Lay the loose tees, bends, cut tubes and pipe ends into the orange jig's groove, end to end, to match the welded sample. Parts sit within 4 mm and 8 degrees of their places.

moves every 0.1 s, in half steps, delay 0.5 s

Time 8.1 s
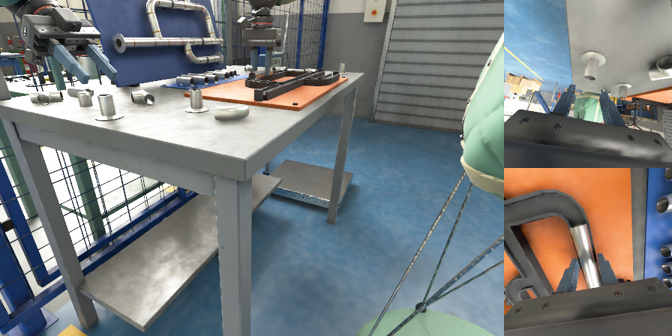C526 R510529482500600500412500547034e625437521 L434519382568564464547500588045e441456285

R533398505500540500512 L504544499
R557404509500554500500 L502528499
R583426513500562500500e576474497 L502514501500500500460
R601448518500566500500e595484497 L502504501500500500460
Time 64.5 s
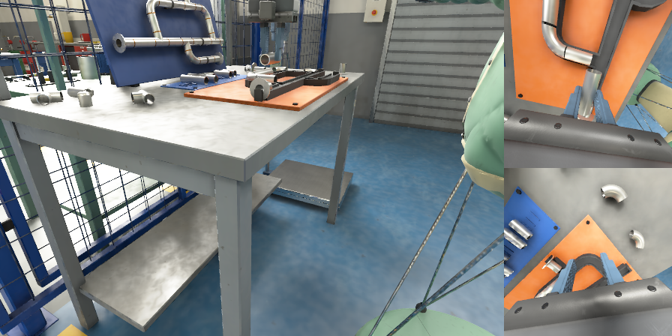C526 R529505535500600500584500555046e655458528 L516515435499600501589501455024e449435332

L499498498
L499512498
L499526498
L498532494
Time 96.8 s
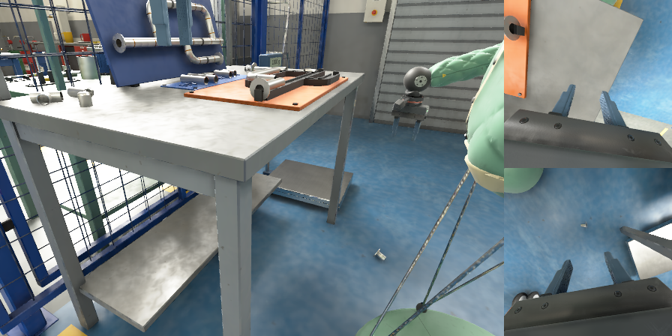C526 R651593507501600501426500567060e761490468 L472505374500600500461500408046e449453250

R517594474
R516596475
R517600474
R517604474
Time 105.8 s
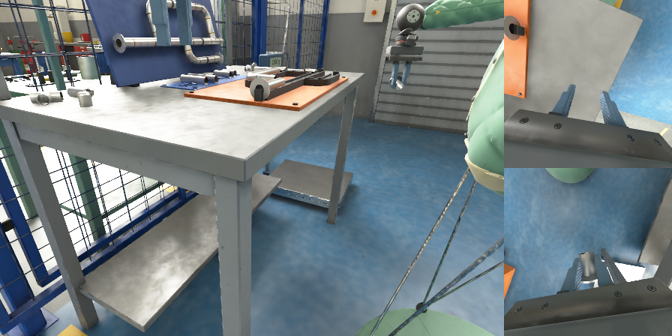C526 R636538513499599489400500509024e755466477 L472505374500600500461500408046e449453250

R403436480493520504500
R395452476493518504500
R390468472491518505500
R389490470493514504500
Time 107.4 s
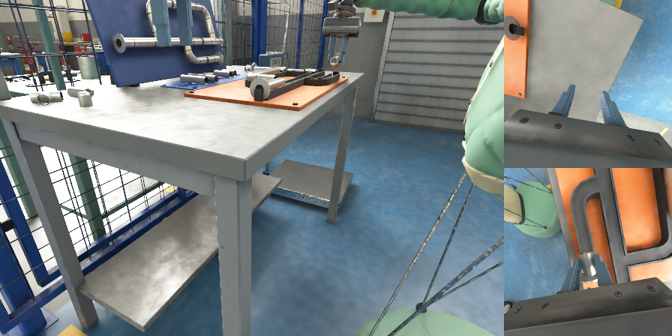C526 R572520498486595474412500547024e706476516 L472505374500600500461500408046e449454249

R502528501
R502524499
R502516499
R499508498
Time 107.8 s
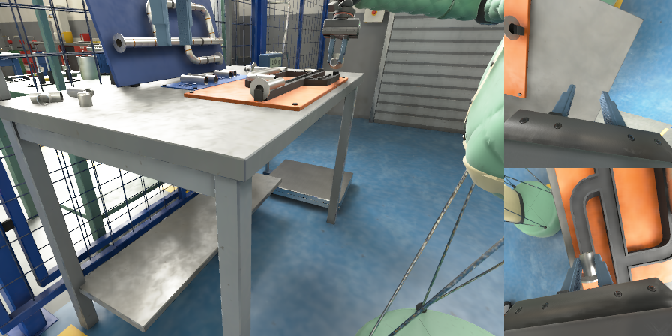C526 R572523498486595474412500547024e706476516 L472505374500600500461500408046e449454249

R499500498
hold
hold
R499496498
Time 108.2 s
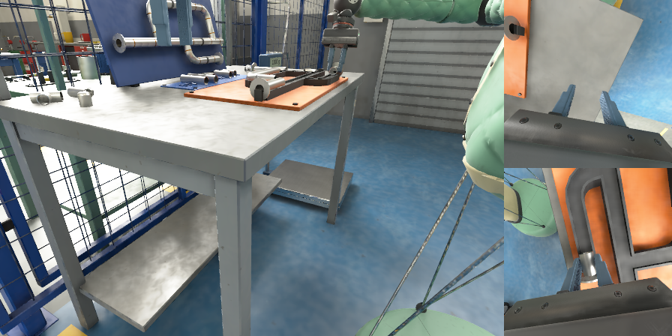C526 R573529499486595474412500547024e707477516 L472505374500600500461500408046e449454249

hold
hold
hold
R501498498500500500510
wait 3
R501488498 L493498504
R501466498 L472498519
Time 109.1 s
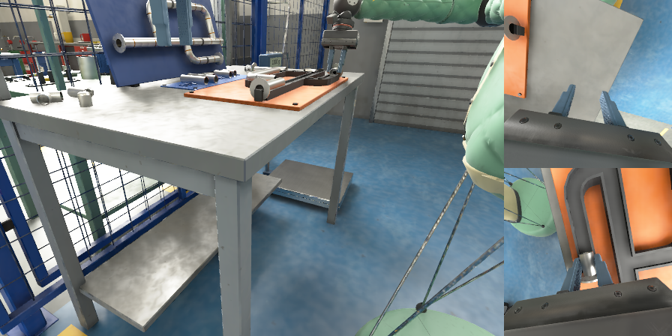C526 R572529499486595474412500547024e707477516 L472505374500600500461500408046e449454250

R497444505502492499500 L450498535
R495430526505474496500 L428498552e484498553
R491434548509454495512 L414498563e483496563
R489450568512442497500 L409498568e483496570
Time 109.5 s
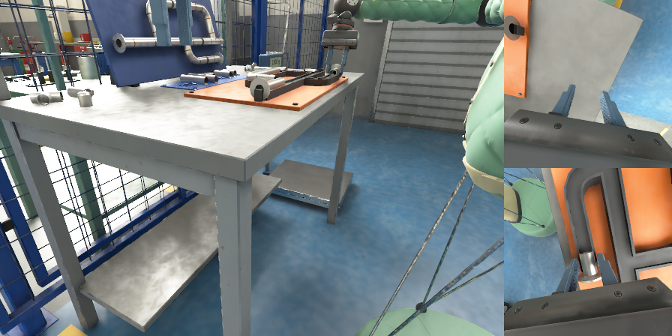C526 R573529499486595474412500547034e707477516 L472505374500600500461500408046e449454250

R489470578512434497500 L409498568e484496567
R489482584514432498500 L409496566
R489490584515432500500 L409496566
R488494587515430502500 L407498567e487502579
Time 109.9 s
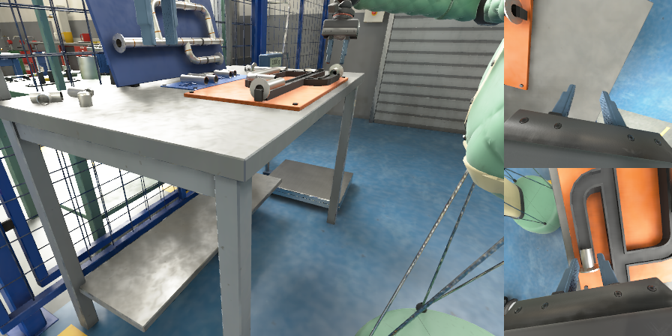C526 R572519501489596474408500539034e704476517 L462505381500600500461500408046e447454256

R488502587516430504500 L407500567e490498586
R489508584514432506500 L409498566
R491518584515432508500 L411504567
R491532578513434509500e481506506 L415518564e495514591
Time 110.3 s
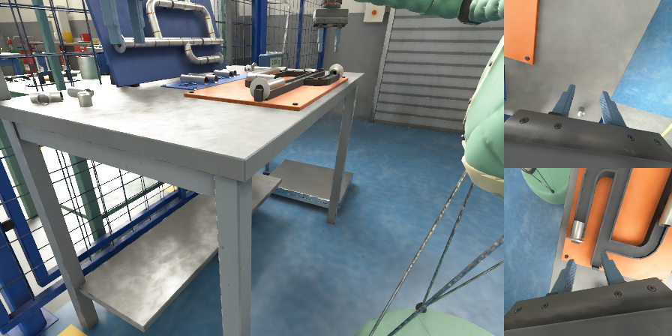C526 R569513518501598480400500495046e694476521 L442505395501600500461500408046e444452268

R491542563511440509500 L419536559e497518590
R493548542509456508500 L427560550
R497544518506476505500 L446574537
R499522504 L468574520
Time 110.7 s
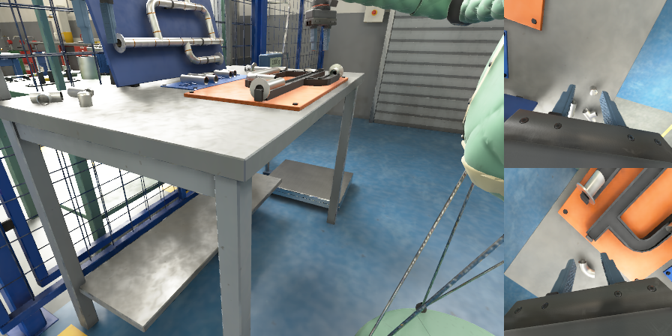C526 R566514539505600493419499442046e687477523 L420505411501600500461500408046e441453288

L487556506
L498528499
hold
R501498498500500500500
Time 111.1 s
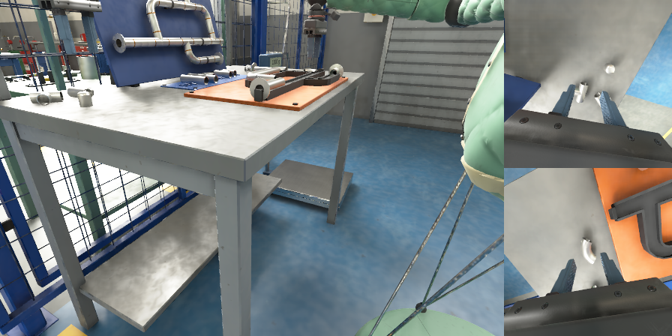C526 R564522550501600499444500417046e687477523 L405513422501600499461500408046e440456300

hold
hold
hold
R499494496 L498496494e502498514
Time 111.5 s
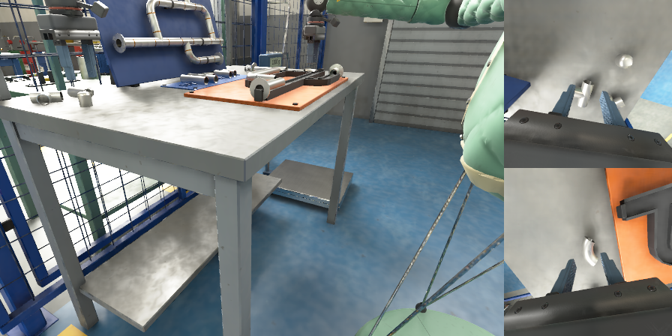C526 R564525551500600500447500415046e688478523 L401525425500600500461500408046e440462304

L498496492
R499494496
hold
hold
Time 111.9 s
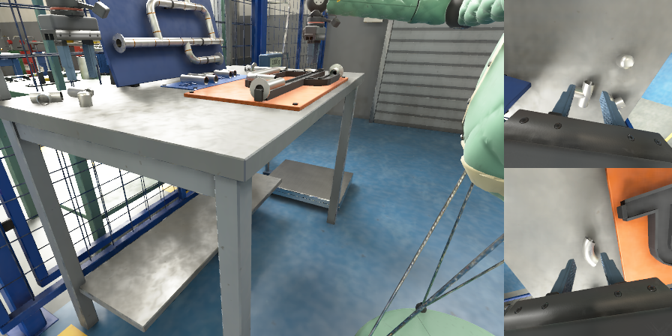C526 R564525551500600500447500415046e688478523 L401525425500600500461500408046e440462304

hold
L501512498500504500500
L503528497500508500500
L503538497
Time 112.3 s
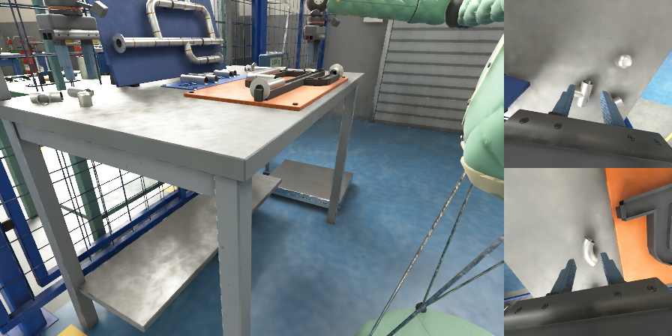C526 R564525551500600500447500415046e687479523 L400525424500600500461500408046e440461303

L501538498
L501528498
L501518498
hold
L499500498
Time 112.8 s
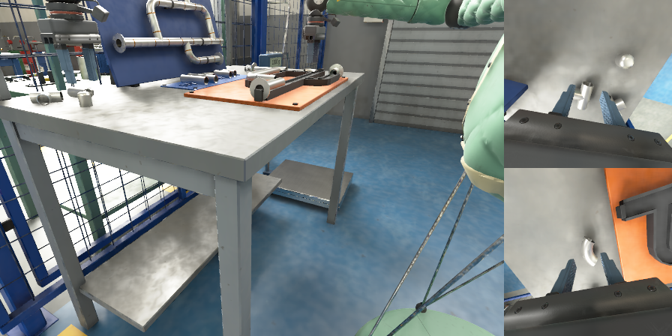C526 R564525551500600500447500415046e687479523 L401528424500600500459500409046e440463303

L499498498500500500460
L501498498500500500460
L501498498500500500460
L499496498500500500468
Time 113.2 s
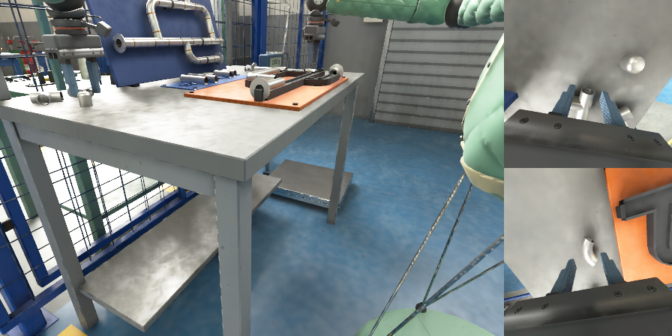C526 R563525551500600500447500415046e687479523 L401535424500600500458500409046e439466303

hold
hold
hold
hold
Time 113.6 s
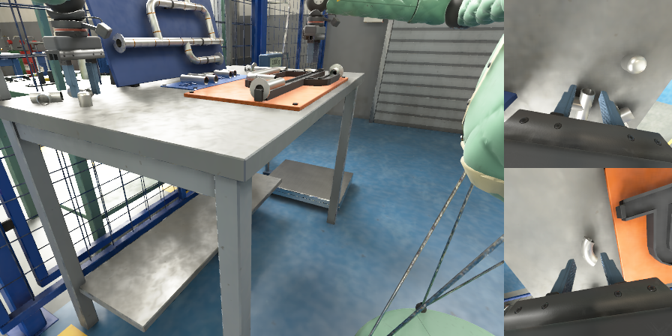C526 R564525551500600500447500415046e687479523 L401535424500600500458500409032e439466304

hold
hold
L501496498
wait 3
L501472496
L505446496502498499500e501480512
L519418501502492501500e503468510
L539410505500484500500e504462515
L565422510500474500500
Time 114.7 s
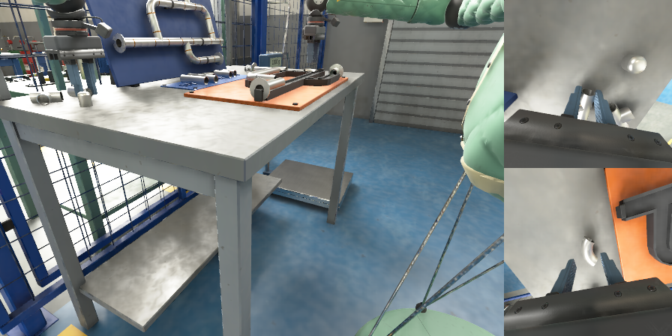C526 R564525551500600500447500415046e687479523 L401535425500600499458500409024e439466304

L583442513500468500500
L596464516499466498500
L601480517499464498500e503488526
L607490517500464500500e504486528
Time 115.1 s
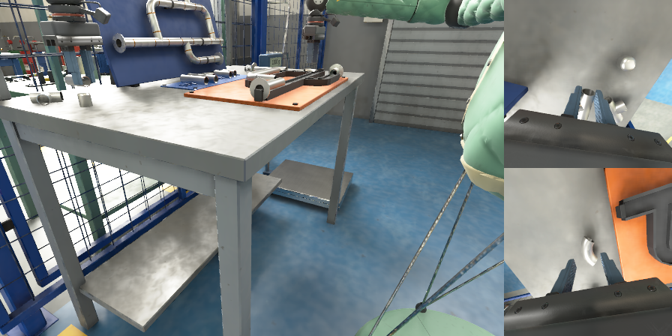C526 R563525551500600500447500415046e687478523 L402525425500600500461500408024e440461303

L607494517500464500500e504490528
L609496518499464498500e504496534
L607496517499464498500e504496536
L605498517500464500500e506494542
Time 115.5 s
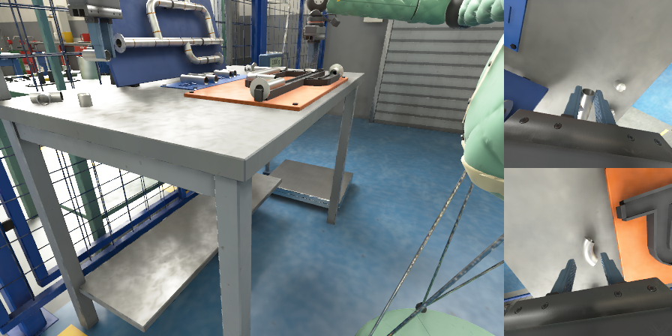C526 R564525551500600500447500415046e687478523 L418513428500600500481500402024e440455302

L605498517500464500500e507494544
L607496517502464499500e508494550
L607496517501464498500e509494554
L607498517499464498500e510494557
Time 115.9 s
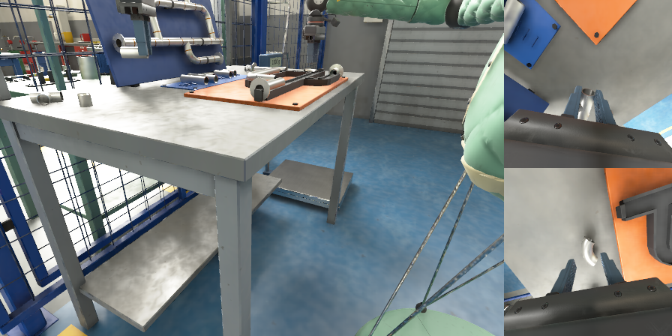C526 R564525551500600500447500415046e687478523 L441512433500600500508500400024e441452306

L607498517500464500500e514490563
L605496517500466500500e517488564
L607496517500464500500e517492566
L607496517500464500500e520490569
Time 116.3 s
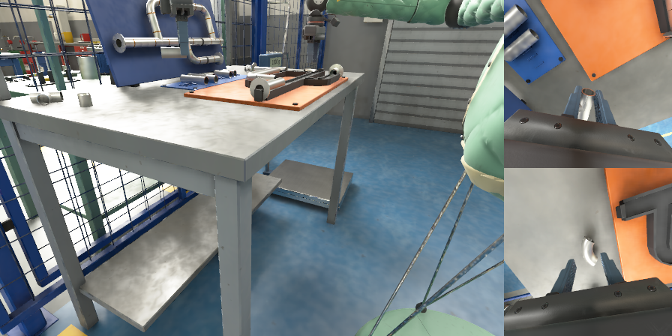C526 R564525551500600500447500415046e687478523 L463512438499600500534500406024e442449313

L607498517501464498500e522490569
L605498517501464498500e528488575
L605502517500464500500
L604510515500468500500
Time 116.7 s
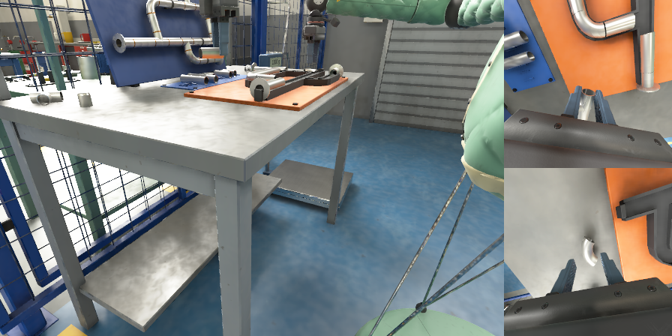C526 R564525551500600500447500415046e687478523 L485512442500600500557500418024e445445323

L600520515500472500500
L576530511500482500500e525512564
L546534507502490499500e517518545
L519522501e507518523
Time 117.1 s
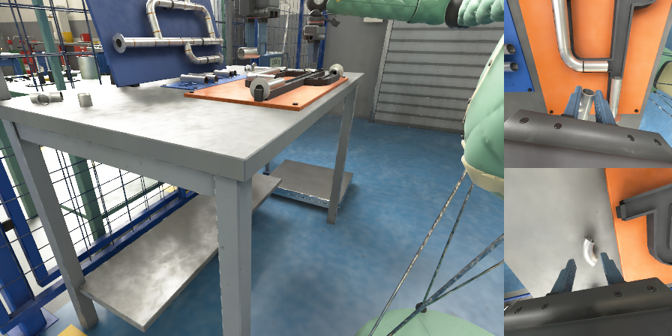C526 R564525551500600500447500415046e687478523 L511512448500600500579500438024e450440340

L505506496
hold
L501498498
hold
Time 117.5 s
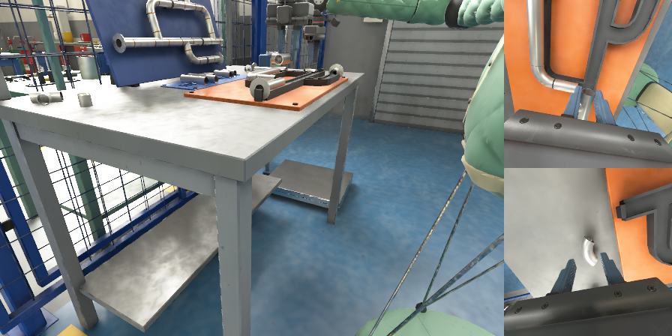C526 R564525551500600500447500415046e687478523 L529518452499600500588500453024e455441352

hold
hold
L499498498
hold
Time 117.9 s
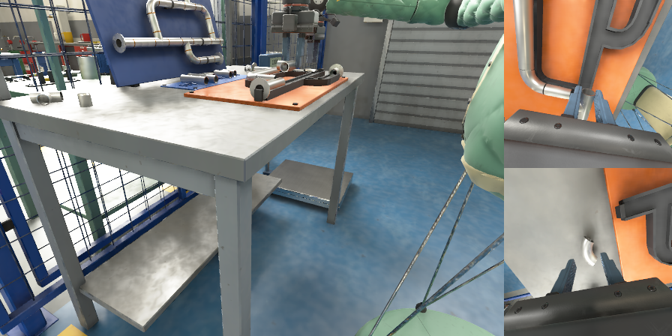C526 R563525550500600500447500415046e687478523 L530520452500600500589500454024e455441352

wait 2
L501510498
L501524496500498500500
L494532495
L488530495
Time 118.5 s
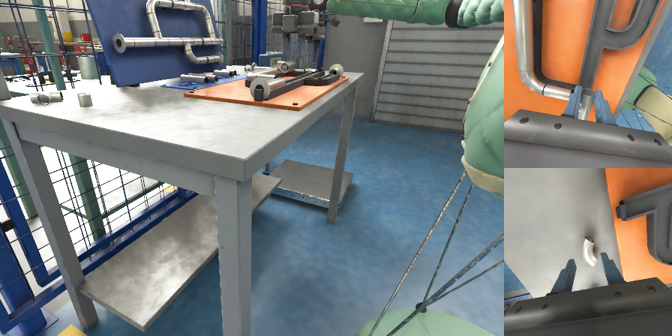C526 R564525551500600500447500415046e687478523 L530520452500600500589500454024e455442353

L490524495
L494516495
L499506496
hold
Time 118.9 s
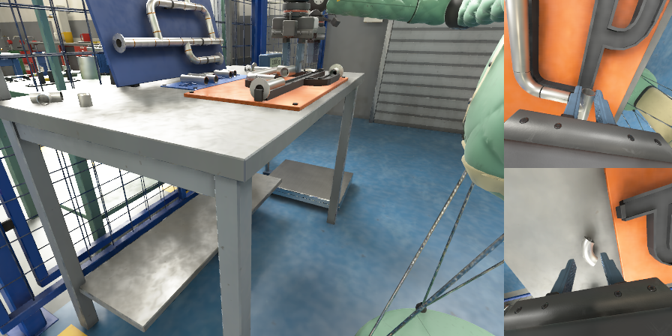C526 R564525551500600500447500415046e687478523 L530524452500600500589500454024e455443353

hold
hold
hold
L499498498500500500510
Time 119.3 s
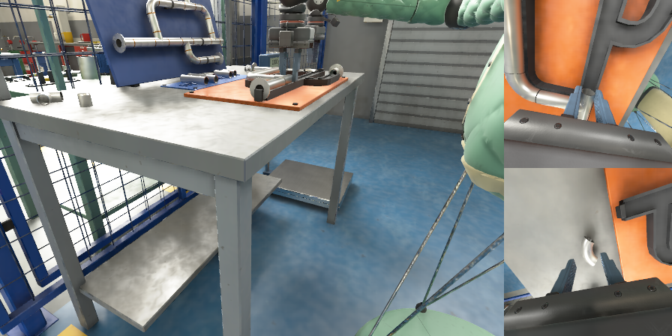C526 R563525551500600500447500415046e687478523 L528529451500600500589500454024e454447353

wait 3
L501482496e504494505
L501456496e504480499
L491434511500490500500e506472500
L471424538500474500500e514472511
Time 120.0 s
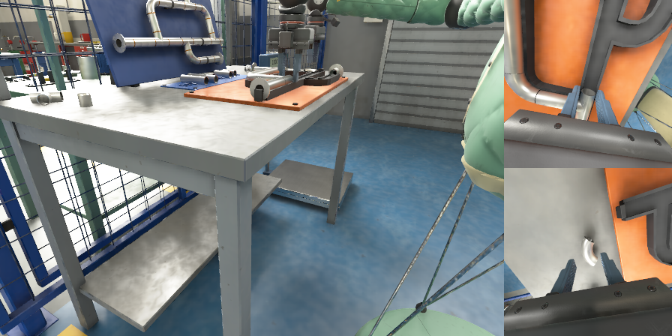C526 R564525551500600500447500415046e687478523 L528529451500600500589500454034e454447353

L452432564500458500500e516476520
L439458582500446500500e521492536
L431478591500440500500e524502547
L429490593500438500500e525510551
